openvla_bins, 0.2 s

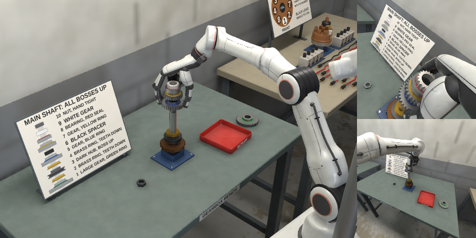R -21 -69 1837, -7 92 38, -95 -18 26, 76, tips 21 17 177, 34 115 178, 9 115 178, -15 60 80, -31 59 72. Base. Camera 1202, 1 -84 -54

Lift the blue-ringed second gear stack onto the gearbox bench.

122 125 117 128 126 127 115 128 128 128 128 128 128 128 128 128 128 128 128 128 128 128 128 128 128
